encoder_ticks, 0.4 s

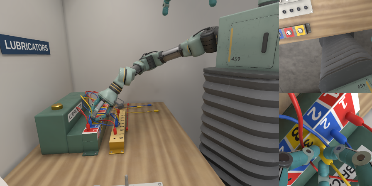R joints 59 59 -76 102 52 -60 75, 612 -343 113, 69 2 -73, 73 -2 68, 12, tips 0 -19 148, 10 -1 143, -13 4 145. L joints 129 9 -84 85 -98 129 -53, 382 -22 519, 0 0 -100, 0 -100 0, 142, tips 0 82 147, 71 -41 147, -71 -41 147. Torso joints 479. Base. Camera 689 376 384, -39 -89 -23, -91 40 -3
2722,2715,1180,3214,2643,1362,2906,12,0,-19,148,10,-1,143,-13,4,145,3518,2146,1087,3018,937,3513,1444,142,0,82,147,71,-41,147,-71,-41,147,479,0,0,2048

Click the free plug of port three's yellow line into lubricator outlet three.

2746,2706,1169,3197,2703,1333,2882,23,0,-20,146,20,10,147,-18,11,146,3518,2145,1087,3017,937,3514,1443,142,0,82,147,71,-41,147,-71,-41,147,479,0,0,2048
